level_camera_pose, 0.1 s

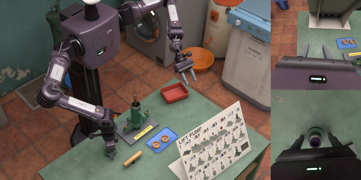R -177 1529 1058, -1 100 0, -21 0 98, 86. L 272 1336 1383, 38 70 -61, -85 0 -53, 46. Base. Camera 1547, -2 71 70, 100 3 0
R456882515499600500479500598086 L568834596538570439415500447046 B500500500

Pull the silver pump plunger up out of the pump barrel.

R456879515
